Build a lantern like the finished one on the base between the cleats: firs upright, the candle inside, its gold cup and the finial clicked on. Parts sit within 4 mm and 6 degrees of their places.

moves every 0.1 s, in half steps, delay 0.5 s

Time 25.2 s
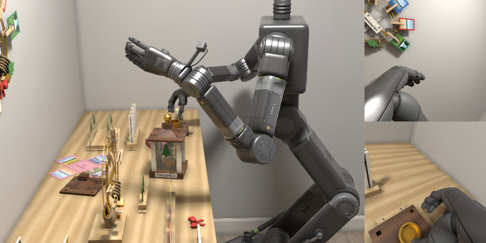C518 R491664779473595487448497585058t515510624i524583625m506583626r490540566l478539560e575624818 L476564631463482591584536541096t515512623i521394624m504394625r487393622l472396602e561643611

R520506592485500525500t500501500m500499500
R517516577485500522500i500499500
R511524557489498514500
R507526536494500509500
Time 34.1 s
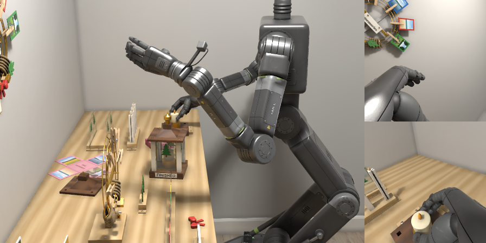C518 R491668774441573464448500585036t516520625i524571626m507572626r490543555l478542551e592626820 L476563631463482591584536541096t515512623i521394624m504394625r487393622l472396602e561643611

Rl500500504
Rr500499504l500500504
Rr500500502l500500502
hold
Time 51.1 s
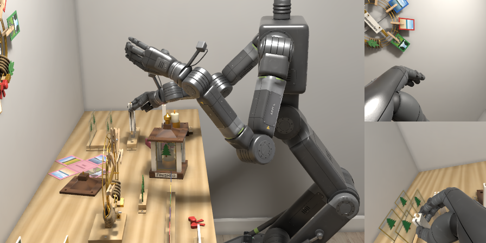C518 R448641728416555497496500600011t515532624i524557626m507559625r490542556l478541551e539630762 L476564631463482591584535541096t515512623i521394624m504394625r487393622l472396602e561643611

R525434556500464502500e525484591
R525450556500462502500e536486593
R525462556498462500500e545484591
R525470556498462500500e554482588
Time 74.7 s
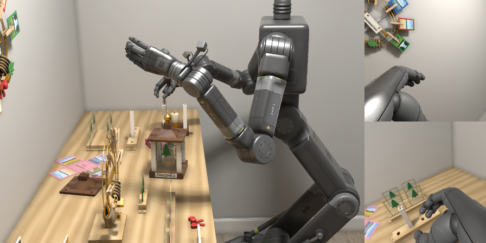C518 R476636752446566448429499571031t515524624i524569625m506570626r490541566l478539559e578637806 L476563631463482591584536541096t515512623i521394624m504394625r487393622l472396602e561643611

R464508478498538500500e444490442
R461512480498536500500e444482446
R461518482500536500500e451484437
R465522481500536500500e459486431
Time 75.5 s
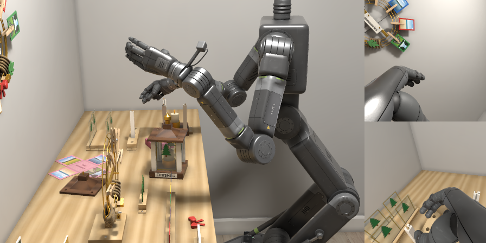C518 R459639744427566484478500598031t515524624i523570625m506570626r490541566l478539559e556642774 L476564631463482591584536541096t515512623i521394624m504394625r487393622l472396602e561643611

hold
hold
hold
hold
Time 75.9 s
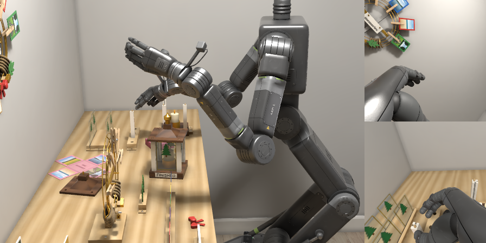C518 R453645741424565497495500600031t515524624i523570625m506570626r490541566l478539559e550640763 L476564631463482591584535541096t515512623i521394624m504394625r487393622l472396602e561643611

R501500504
hold
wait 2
R496504501
R487512502
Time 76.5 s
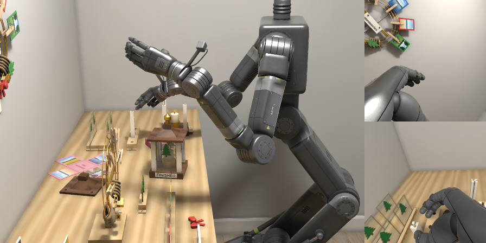C518 R454645741425566497496500600031t515524624i523570625m506570626r490541566l478539559e550640762 L476564631463482591584536541096t515512623i521394624m504394625r487393622l472396602e561643611

R477524502500502500500
R471532500m500499500
R478532500500502500500t500505499i500498500m500497499
R487530502t500502500e491492502
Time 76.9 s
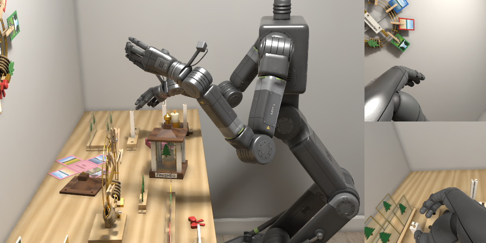C518 R454645741425566497495500600031t515524624i523570625m506570626r490541566l478539559e550640762 L476564631463482591584536541096t515512623i521394624m504394625r487393622l472396602e561643611

R496524501t500504500i500495500m500494500e494494509
R499518504t500503500i500495500
Rt500504500i500495500m500495500
R502502502t499504500i500495500m500495500
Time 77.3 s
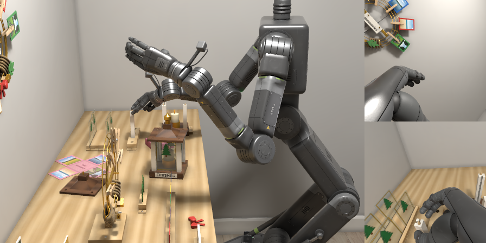C518 R449650741425566497496500600031t515524624i523570625m506570626r490541566l478539559e549639760 L476564631463482591584536541096t515512623i521394624m504394625r487393622l472396602e561643611

Ri500495500m500495500
Rt500503500i500495500m500495500
Rt500499500i500495500m500499500
hold
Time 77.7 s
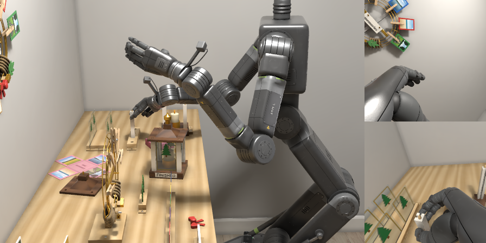C518 R447656741425566498497500600022t516528624i523566625m506564626r490541566l478539559e548638761 L476564631463482591584536541096t515512623i521394624m504394625r487393622l472396602e561643611

Rt500507498i500498499m500496498
R500498500t501515496i499496498m500493497r500500497l501500498
R500492500t502520494i499494497m499491496
R500482502t502518494i499493497r500500497l501501497
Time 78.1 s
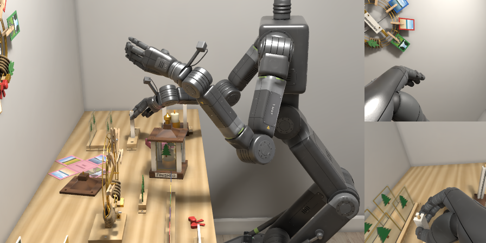C518 R447656741425566498497500600014t515531624i523560626m506559626r490541566l478539559e548638761 L476564631463482591584536541096t515512623i521394624m504394625r487393622l472396602e561643611

R502470502t502517495i499492497r500500497
R502464502m500491496l500500498
R502468502r500500497l500500498
R502478500
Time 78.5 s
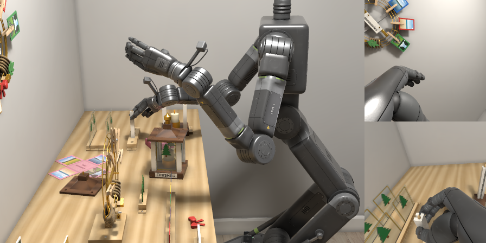C518 R447656741425566498497500600012t515532624i524559625m507558625r490541564l479539558e548638761 L476564631463482591584536541096t515512623i521394624m504394625r487393622l472396602e561643611

R502488500r500500497l500501498
hold
Rr500501497l500501498
hold
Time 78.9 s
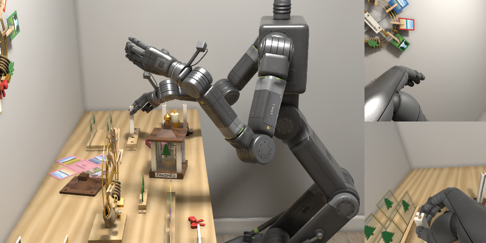C518 R447650741425566498497500600011t515532624i524559625m506558625r490541561l479540555e547637761 L476564631463482591584536541096t515512623i521394624m504394625r487393622l472396602e561643611

hold
R502486502r499501499l500501499
R504470503500498500500
R509444508498494500500e490492518
R515426517498488500500e491492535
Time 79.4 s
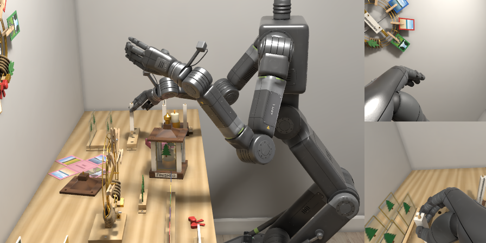C518 R447648741425566498497500600011t515532624i524559625m507558625r490541557l478541552e546637761 L476564631463482591584536541096t515512623i521394624m504394625r487393622l472396602e561643611

R527418530500478500500e504496552
R537420538500470500500e515500566
R543436541500466500500e524502574
R543452541500464500500e531502578
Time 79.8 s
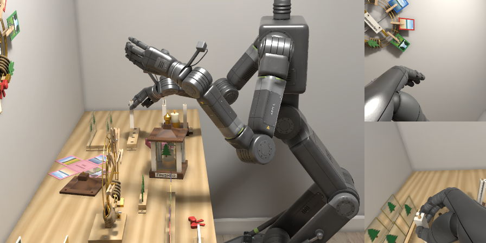C518 R448644741425566497496500600011t515532624i524559625m507558625r490542556l478542551e546636761 L476564631463482591584536541096t515512623i521394624m504394625r487393622l472396602e561643611

R543462541500464500500
R543470541500464500500
R543478541502464500500
R540482543502462500500
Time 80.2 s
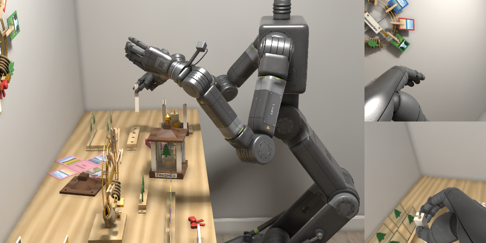C518 R454627747427566483478500598011t515532624i524559625m507558625r490542556l478542551e547635772 L476564631463482591584536541096t515512623i521394624m504394625r487393622l472396602e561643611

R540488543500462500500
R543492541500464500500
R543496541500464498500e569468581
R541500541500464498500
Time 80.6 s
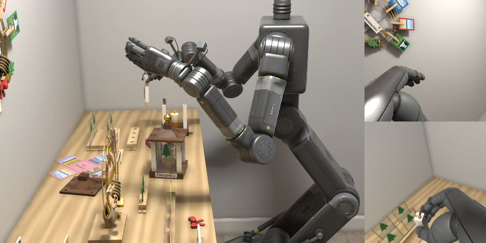C518 R462620754433566466455500589011t515532624i524559625m507558625r490542556l478542551e555636789 L476564631463482591584536541096t515512623i521394624m504394625r487393622l472396602e561643611

R541506539500462500500
R541510539500462500500
R541514539498464500500
R539518538498464500500
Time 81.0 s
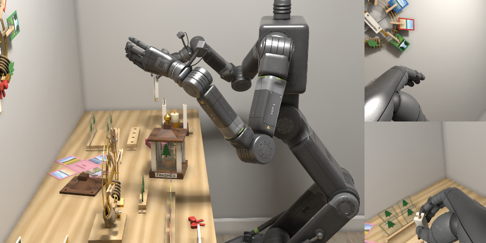C518 R473617763446567448430499571011t515532624i524559625m507558625r490542556l478542551e568633805 L476564631463482591584536541096t515512623i521394624m504394625r487393622l472396602e561643611

R540524537500464500500
R540532537500464500500
R538542536500464500500
R538552536500464500500e530492504
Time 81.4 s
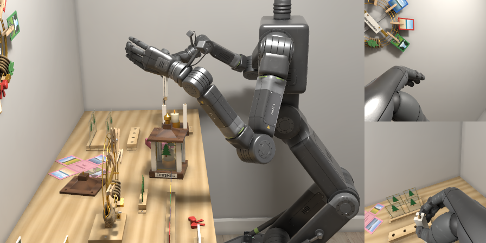C518 R483619771463567436413499549011t515532624i524559625m507558625r490542556l478542551e584623821 L476563631463482591584536541096t515512623i521394624m504394625r487393622l472396602e561643611

R536568534500466500500
R531580527500468500500
R521578518502478500500
R511566508502488500500
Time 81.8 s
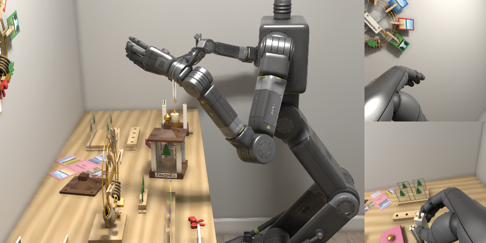C518 R492625779481567428403499524011t515532624i524559625m507558625r490542556l478542551e597612830 L476563632463482591584536541096t515512623i521394624m504394625r487393622l472396602e561643611

R506548501
R502532500500498500500
R500516500
hold
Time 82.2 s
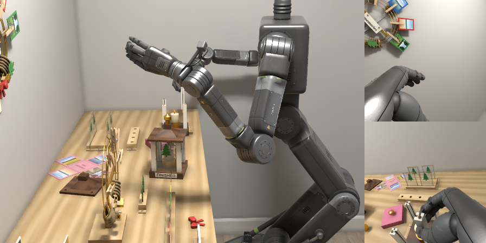C518 R500641786498567426400499501011t515532624i524559625m507558625r490542556l478542551e602614829 L476563632463482591584536541096t515512623i521394624m504394625r487393622l472396602e561643611

hold
hold
hold
hold
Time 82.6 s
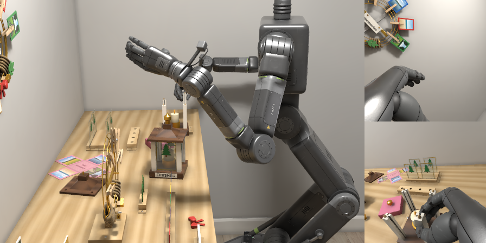C518 R501650787501567426400498498011t515532624i524559625m507558625r490542556l478542551e603619826 L476563632463482591584536541096t515512623i521394624m504394625r487393622l472396602e561643611

R498498500
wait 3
R498502500
R498506500500498500500
R498508500
R500508500
R500508500
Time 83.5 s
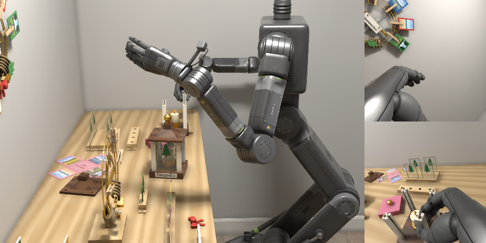C518 R501650787501567426400498498011t515532624i524559625m507558625r490542556l478542551e602619825 L476563632463482591584536541096t515512623i521394624m504394625r487393622l472396602e561643611

R500506500
hold
R498502500
R498500500
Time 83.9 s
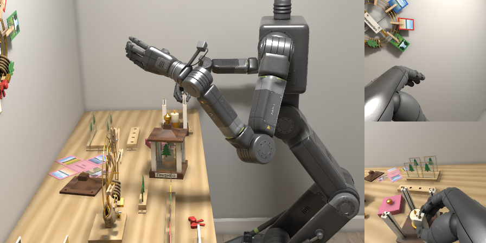C518 R501652787501567426400498497011t515532624i524559625m507558625r490542556l478542551e602620825 L476563632463482591584536541096t515512623i521394624m504394625r487393622l472396602e561643611

hold
R500500500
R500508500
R500516500
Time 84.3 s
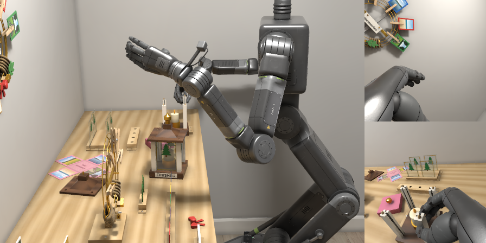C518 R501653787501567426400498497011t515532624i524559625m507558625r490542556l478542551e602621824 L476563632463482591584536541096t515512623i521394624m504394625r487393622l472396602e561643611

R500516498
R500512498t501513496i498494498m499493497r500501500
Rt500504499i499498499m500498499
Rt500499500i500501500m500501500r500499500
Rt500499500i501501500m500501500r500499500
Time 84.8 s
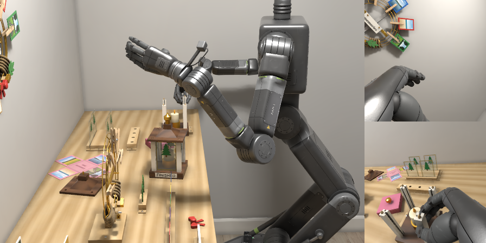C518 R501654787501567426400498497011t515532624i524559625m507558625r490542556l478542551e602621824 L476563632463482591584536541096t515512623i521394624m504394625r487393622l472396602e561643611

Rt500498500i501502500m500502500
Rt500498500i500502500m500502500
R498500500t500495500i500506500m500507500r500500501l500499501
Rt500494500i500508500m500509500r500498503l500500503
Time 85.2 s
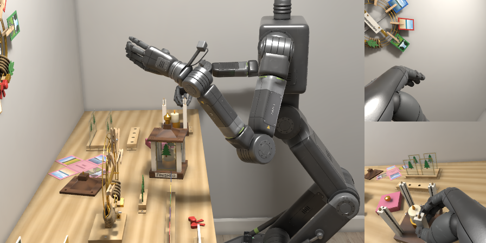C518 R501656787501567426400498497012t516532624i523559625m506559625r490543556l478542551e602622823 L476563632463482591584536541096t515512623i521394624m504394625r487393622l472396602e561643611

Rt500496500m500507500r500499506l500499504
Rr500499504l501498506
Rr500500503l501498504
Ri499500500r500500502l500500502
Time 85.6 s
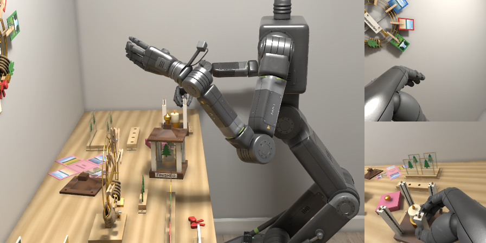C518 R501657787501567426400498497016t515530624i524561625m506561625r490542556l478542551e602622823 L476563632463482591584536541096t515512623i521394624m504394625r487393622l472396602e561643611

Rr500500502l500500501
Rr500500502l500500501
Rr500500502l501499502
Rr500500502l501499501
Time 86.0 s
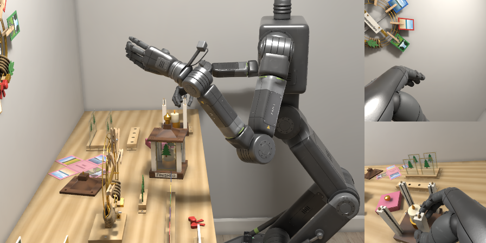C518 R501657787501567426400498497030t515525624i524569625m506569625r490540561l478541556e602623823 L476563632463482591584536541096t515512623i521394624m504394625r487393622l472396602e561643611

hold
R500496500
R500488500
R500476500
R498456500
R498438500500502500500t500497500i500503500m500502500
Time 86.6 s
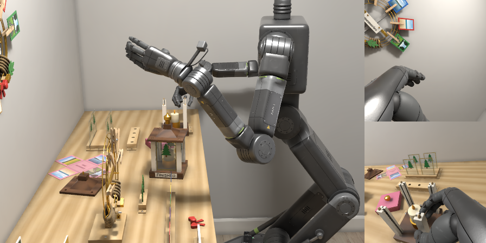C518 R501657787501567426400498497030t515524624i523569625m506570625r490540565l479539560e602623823 L476563632463482591584536541096t515512623i521394624m504394625r487393622l472396602e561643611

R500430502502512500500
R502430502502524498500m500502500
R502428502502530498500t500497500i500503500m500503500
R500426502502534498500
